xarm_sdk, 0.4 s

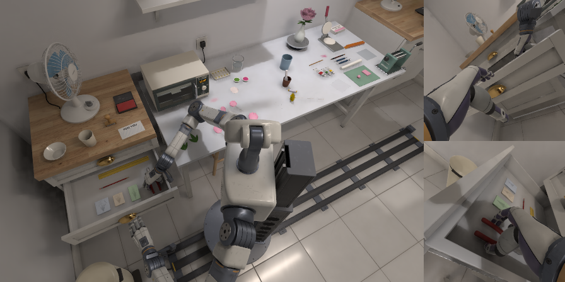R 519 -105 607, 1 -2 -100, 85 53 0, 53, tips 15 14 124, 24 82 125, 7 82 125, -10 40 66, -21 39 59. L 503 155 675, 38 -49 -79, -49 62 -62, 96, tips 15 12 123, 21 -106 124, 4 -106 125, -13 -107 122, -28 -104 102. Base. Camera 144 411 1898, 5 -55 -83, -100 -9 1
right.set_servo_cartesian([519.2, -104.5, 607.2, 179.9, 1.3, 122.3])
right.set_gripper_position(473)
right.move_thumb(15.0, 14.0, 124.2)
right.move_index(23.7, 82.3, 125.4)
right.move_middle(6.7, 82.4, 125.2)
right.move_ring(-10.1, 40.0, 66.0)
right.move_little(-21.5, 39.0, 59.3)
left.set_servo_cartesian([502.5, 155.0, 675.3, -141.9, -0.1, -141.9])
left.set_gripper_position(850)
left.move_thumb(15.1, 12.0, 123.1)
left.move_index(21.1, -105.7, 124.2)
left.move_middle(4.0, -106.2, 125.3)
left.move_ring(-12.5, -106.9, 121.5)
left.move_little(-28.1, -104.4, 102.2)
base.move(0.0, 0.0, 0.0)

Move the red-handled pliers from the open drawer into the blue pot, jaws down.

right.set_servo_cartesian([518.9, -104.8, 606.6, 180.0, 1.3, 122.3])
right.set_gripper_position(298)
right.move_thumb(18.4, 53.5, 112.6)
right.move_index(21.7, 60.1, 121.8)
right.move_middle(5.4, 62.2, 119.9)
right.move_ring(-10.1, 40.3, 61.8)
right.move_little(-20.5, 39.5, 55.5)
left.set_servo_cartesian([502.5, 154.9, 675.1, -141.9, -0.1, -141.9])
base.move(-0.2, -0.1, 0.0)
